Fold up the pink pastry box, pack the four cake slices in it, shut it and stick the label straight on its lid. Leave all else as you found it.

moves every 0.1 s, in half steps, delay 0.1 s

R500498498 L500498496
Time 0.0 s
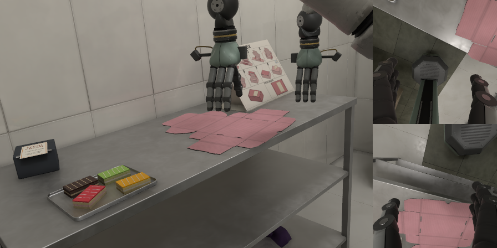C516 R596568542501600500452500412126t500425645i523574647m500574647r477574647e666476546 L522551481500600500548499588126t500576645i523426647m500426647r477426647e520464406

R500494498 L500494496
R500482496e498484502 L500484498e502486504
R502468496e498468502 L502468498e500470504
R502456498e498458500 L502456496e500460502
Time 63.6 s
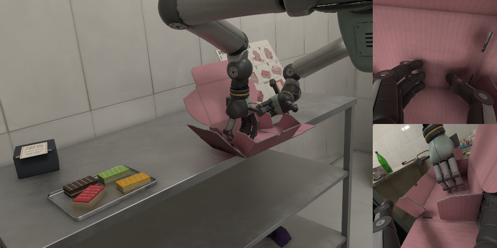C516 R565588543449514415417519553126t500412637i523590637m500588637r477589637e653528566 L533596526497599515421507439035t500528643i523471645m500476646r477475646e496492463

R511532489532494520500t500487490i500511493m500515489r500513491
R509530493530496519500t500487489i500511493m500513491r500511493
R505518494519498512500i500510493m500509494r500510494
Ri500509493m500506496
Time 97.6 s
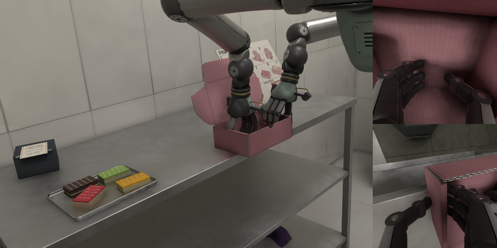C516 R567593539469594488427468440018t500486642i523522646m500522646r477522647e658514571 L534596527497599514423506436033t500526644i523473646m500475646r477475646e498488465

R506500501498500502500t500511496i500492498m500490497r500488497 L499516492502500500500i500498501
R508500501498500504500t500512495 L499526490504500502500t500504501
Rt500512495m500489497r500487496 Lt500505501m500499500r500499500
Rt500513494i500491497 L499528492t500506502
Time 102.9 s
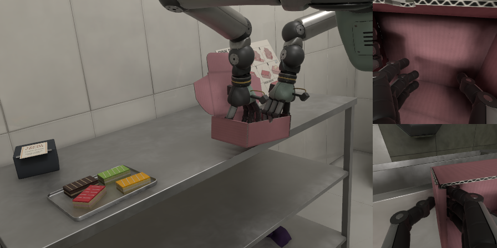C516 R566593538473596492426474438004t500494642i523514645m500515646r477516646e650503574 L536583527497599516423508436068t500548647i523457647m500462647r477462647e496480463

Rt500519488m500486495r500484494 Lt500502497
Lt500502497
Lt500502497i500501500
R511510507 L481486490502500496500t500509497i500496500m500494500r500494500
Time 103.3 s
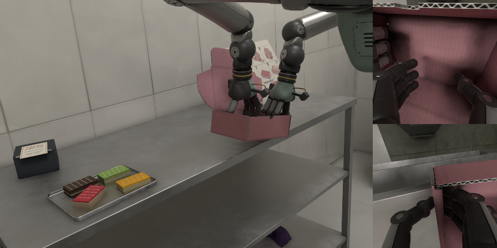C516 R566593538473596492426474438004t500495642i523515645m500516646r477516646e650503574 L536582527496599516423508436062t500542645i523461646m500462647r477462647e497479463

R493510509 L461470488510500483500t500515497i500492500m500491500r500491500
R477510511e464496498 L441456485519500470500t500522497i500489500m500488500r500488500
R470512513t500517489 L429450484522498464500t500527497i500488500m500488500r500488500
R472514515t500515490 L428448482522498464500t500532495i500488500m500488500r500488500
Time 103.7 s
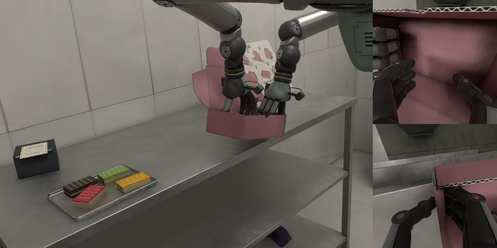C516 R559592539472596492426473438004t500498640i523518646m500519647r477521647e643502573 L531577527512596527427526437074t500544645i523453647m500453647r477453647e486481444

R478518518t500513491 L429444484524498466500t500537492i500488500m500488499r500488499
R459504509t500514491m500483494r500481493 L445444492526500465500t500522496i500488500m500488499r500488499
R455498505i500486495m500485494r500484494 L452454495524498464500t500505502i500488500m500488500r500488500
R453498505 L452458495524498462500t500497504i500490500m500489500r500489500
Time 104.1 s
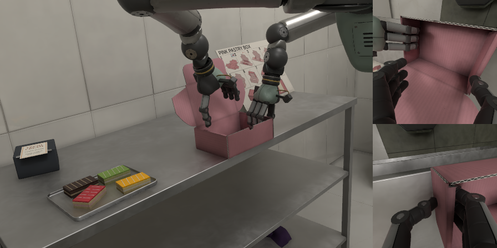C516 R551594542475596493425476439002t500497640i523517646m500517647r477518647e635503572 L517566525534583543439555443121t500577640i523438647m500439647r477439647e479485419

R455498505 L452460495524498464500t500496504
R455498507 L456464495522498468500t500497502i500497500e499520454
R455498507 L476480497t500498501e500510482
R461498504 L496494500e500500502
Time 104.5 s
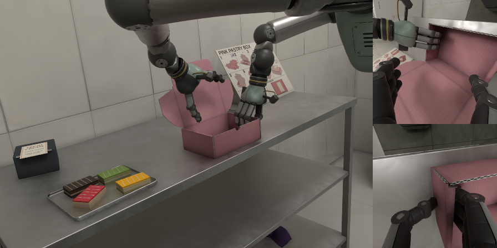C516 R541594543475597493425476438002t500497640i523517646m500517647r477518647e626503569 L507558524551565556456576453125t500573645i523430647m500429647r477429647e478489408

R482498502 L506498501500500500500
R498498502
hold
hold
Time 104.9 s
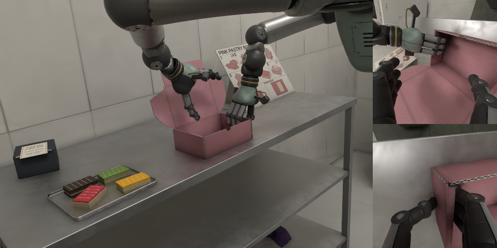C516 R537594543475597493425476439002t500497640i523517646m500517647r477518647e623503568 L507557524552564556456576453125t500572645i523430647m500429647r477429647e478489408

hold
hold
R504500498 L504498502
R506500499
hold
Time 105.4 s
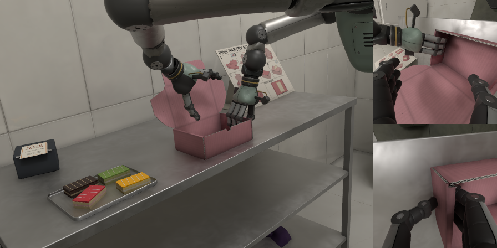C516 R537594543475597493425476439002t500497640i523517646m500517647r477518647e624503568 L507557524552564556456576453125t500572645i523430647m500429647r477429647e478489409

R504498498
hold
hold
R500500498 L524502541518492486500
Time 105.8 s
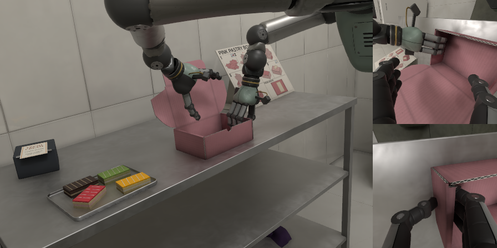C516 R537594543475597493425476439002t500497640i523517646m500517647r477518647e624503568 L507557524552564556456576453125t500572645i523430647m500429647r477429647e478489409

R498500498 L545504582533484474500
R498500498 L554508597538482470500
R498500498 L555506599540482470500
L552506588533486476500e520580555
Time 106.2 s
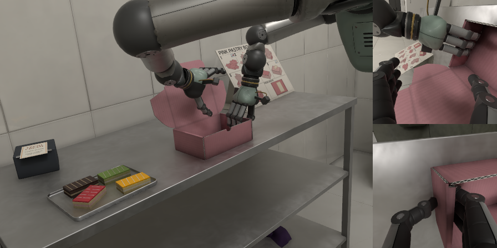C516 R537594543475597493425476439002t500497640i523517646m500517647r477518647e623503568 L517558544555536576478593471125t500572645i523430647m500429647r477429647e480505415

L548508576524490483500e522562559
L545508565515494490500e522546559
L540512553509498493500
L526520533
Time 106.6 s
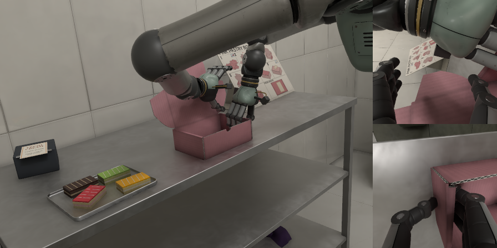C516 R537594543475596493425476439002t500497640i523517646m500517647r477518647e623503568 L526560559554521581489598482125t500572645i523430647m500429647r477429647e485516427

L513528513
L506528503
L502524498
L502528498
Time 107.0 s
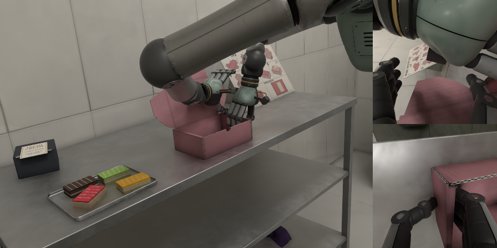C516 R537594543475597493425476439002t500497640i523517646m500517647r477518647e623503568 L528564561554520582489598483119t500566647i523430647m500429647r477429647e486519430

L502532500t500507498
L502530500t500511496
Lt500515495
Lt500518494
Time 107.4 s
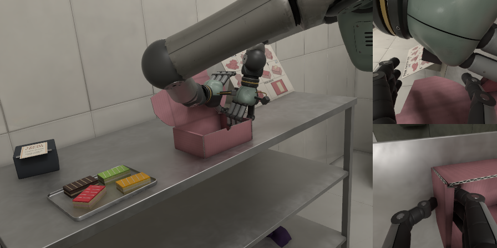C516 R537594543475596493425476439002t500497640i523517646m500517647r477518647e623503568 L528565561554521582488598482113t500560649i523430647m500429647r477429647e487519430

Lt500521492
Rt500513492m500487495r500486495 Lt500522491
Rt500508496i500490496m500490497r500489497 Lt500523490
Rt500505498i500492497m500492497r500491497 Lt500524490
Rt500503500i500493498m500493498r500493498 Lt500525489
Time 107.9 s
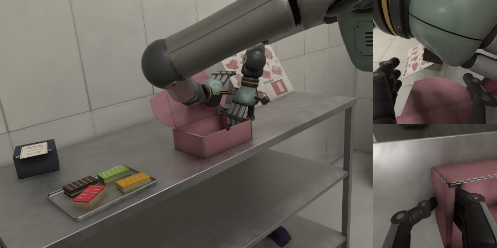C516 R537594543475596493425476439003t500497640i523517646m500517647r477518648e623503568 L528565561554521582488598482117t500564647i523430647m500429647r477429647e487519431

Rt500501500i500494498m500494498r500494498 Lt500525489
Rt500501500i500495498m500495498r500495498 Lt500525488
Rt500500501 Lt500526487
Ri500496498m500496498 L501532494t500526487
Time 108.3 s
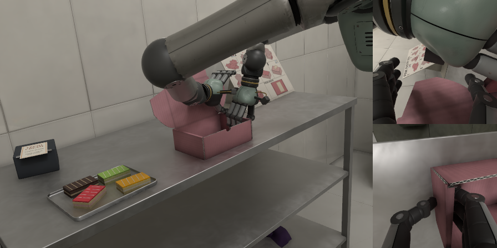C516 R537594543475596493425476439005t500495640i523517647m500517647r477518648e623503568 L528564562554521582488598483120t500567647i523430647m500429647r477429647e487519431

Lt500526487
Ri500497499m500497499r500497499 Lt500526487
Rt500501499i500499500m500499500r500499500 Lt500525487
R504498502t500500499i500501500m500501500r500501500
R502496502 Lt500524487
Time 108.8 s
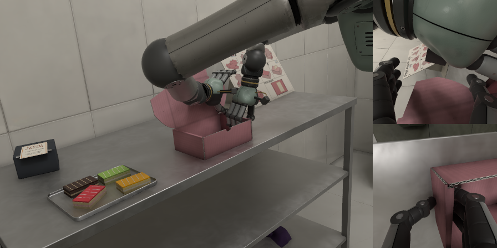C516 R537594543475596493425476439007t500494641i523518647m500518647r477519648e623503568 L528564562554521582488598483122t500569646i523430647m500429647r477429647e487519431

R502496500t500499500i500501500m500501500r500501500
Rt500499500i500501500m500501500r500501500
R502494502498502498500t500497500i500503500m500503500r500503500 Lt500523487
R508480497493516493500t500489502i500507500m500506500r500506499
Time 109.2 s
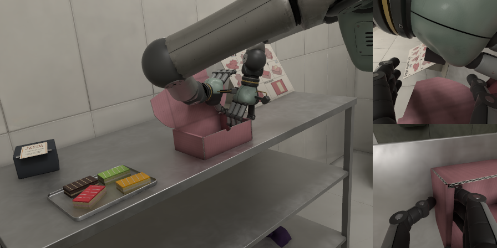C516 R537593542476597493423476441011t500492641i523520647m500521647r477521648e623503568 L528564562554521582488598483122t500569645i523430647m500429647r477429647e487519431

R513464491489532487500t500483503i500510500m500509500r500508499
R513454491492530485500t500480503i500511500m500510499r500511498 Lt500524488
R509450493496520485500t500482502i500510500m500509499r500511498e474456495 Lt500523489
R506450499504510486500i500505500m500505500r500508498e467438492
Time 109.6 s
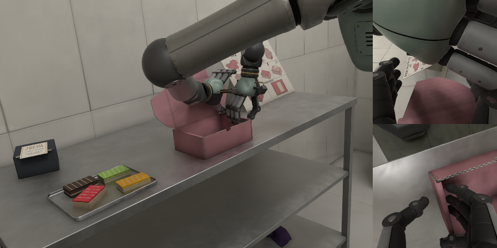C516 R540584541483598492412481457038t500475644i523531647m500530647r477532646e620498567 L528564562554521582488598483122t500569645i523430647m500429647r477429647e487518431

R508454505510504485500i500501500m500501500r500502500e465430488 Lt500522490
R513470510514500481500i500499500r500497501e458438481 Lt500521490
R517486514514500479500r500495501e455448475
R511504511510500487500i500499500e470468483 Lt500521490
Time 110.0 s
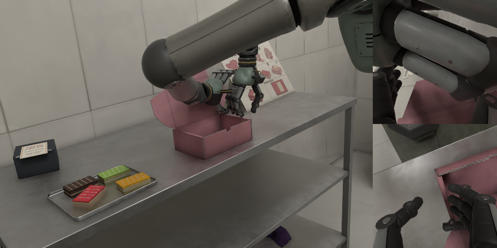C516 R543577543497600502410498457045t500468645i523532647m500531647r477532647e612484564 L528564562554521582488598483121t500568645i523430647m500429647r477429647e487519431

R506520505e485492490
R502526502e492502495 Lt500520491
R502522502e491500493
R504528504e494502497
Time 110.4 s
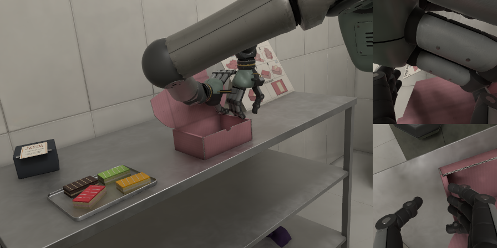C516 R543580543497600503410498457044t500468645i523531647m500530645r477530646e610482563 L528564562554521582488598484121t500568645i523430647m500429647r477429647e487519431

R504532504m500502502e491506495 Lt500519491
R506530505m500503503r500503501 L499534494t500519492
hold
Rm500505505r500505502 Lt500519492
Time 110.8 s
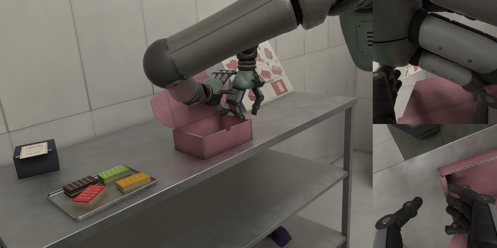C516 R542580543495600502410496457043t500468645i523531647m500528643r477527645e610481563 L528564562554520582488598484120t500567646i523430647m500429647r477429647e487519431

Rr500506502
Rm500506506r500507502
hold
Rm500507506r500508502 Lt500519492
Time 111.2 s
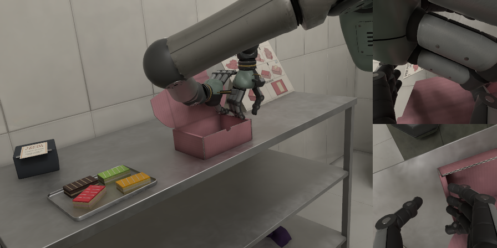C516 R543580543495600502410496457043t500468645i523531647m500529644r477528646e611481563 L528564562554520582488598484120t500567646i523430647m500429647r477429647e487519431

R506520505m500507506r500508502e483502490 L500522496e504502498
R506504505m500508506r500509502e483486490 L500506496e504484498
R504484504e483472492 L501486494e504472496
R502466502r500502500e487462492 L499466492t500515493e503462494
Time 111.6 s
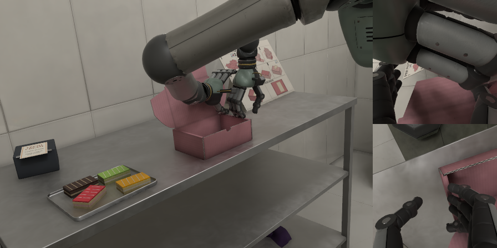C516 R543578544497600502410498457049t500468645i523531647m500535650r477536648e610477563 L528563562554521581488598482126t500576643i523430647m500429647r477429647e487515431

R503454494m500499499r500496499e491456495 L501454492t500509496e500458498
R505460492m500495497e492462495 L505458492t500496502e502462502
R504476496r500496499e492478495 L504476496t500490505e504476504
Rm500497497 L502494500t500489506
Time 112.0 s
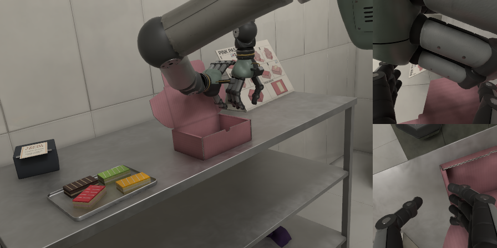C516 R543570543498600503410499457046t500468645i523531647m500532648r477532647e609469562 L528555561554520582489598483126t500580641i523430647m500429647r477429647e487507430

Lt500492504
Rm500500499 Lt500495502
hold
Rt500499500
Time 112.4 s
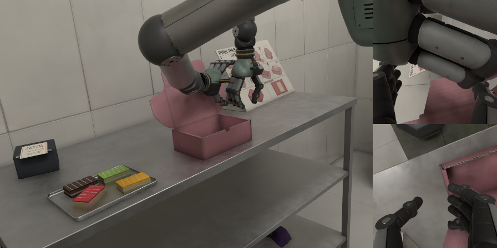C516 R543571544498600503410499457045t500468645i523531647m500531646r477532647e609469562 L528555561554520582489598483125t500572645i523430647m500429647r477429647e487507430

R525492509t500495500i500503500m500504500r500503500 L487498476t500496500i500504500m500504500r500504500
R561482527i500504500 L458498445t500493500i500507500m500508500r500508500
R585476534500498502500 L442500425t500491500i500510500m500510500r500510500
R591472528498494504500i500502500 L438498421t500490500i500510500m500511500r500511500
